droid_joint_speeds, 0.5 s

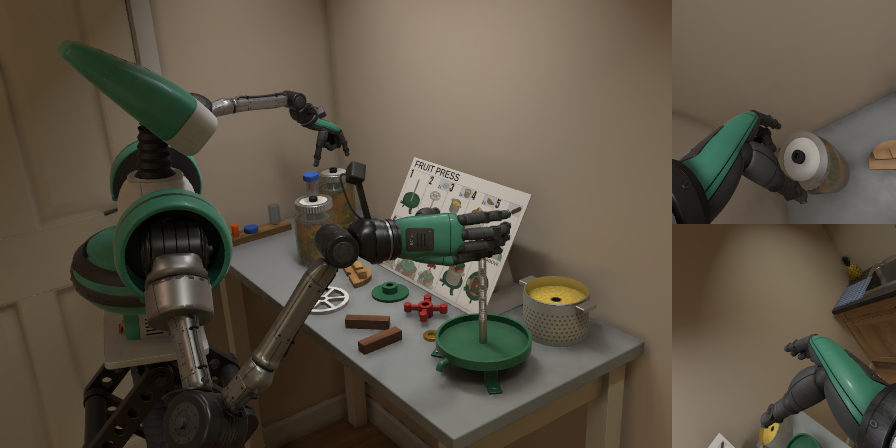R joints -3 47 48 129 -121 55 -93, 468 -426 412, 80 58 -15, 59 -81 7, 96, tips 15 -12 123, 21 106 124, 4 106 125, -13 107 122, -28 104 102. L joints -43 116 30 55 115 -45 2, 560 644 216, 2 1 -100, -93 -37 -2, 72, tips 15 12 123, 15 -106 123, 6 -44 78, -10 -40 70, -22 -40 63. Torso joints 280. Base. Camera 1 -1362 820, 25 90 -36, 95 -30 -8

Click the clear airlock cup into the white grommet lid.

[0.00, 0.00, 0.00, 0.00, 0.00, 0.00, 0.00, 0.00, 0.000, 0.000, 0.000, 0.000, 0.000, 0.000, 0.000, 0.000, 0.000, 0.000, 0.000, 0.000, 0.000, 0.000, 0.000, 0.09, -0.05, -0.06, 0.08, -0.08, 0.01, 0.10, 0.41, 0.000, -0.024, 0.001, 0.000, 0.029, 0.003, 0.000, 0.000, 0.000, 0.000, 0.000, -0.002, 0.002, 0.001, -0.002, 0.000, 0.000, 0.000, 0.000]
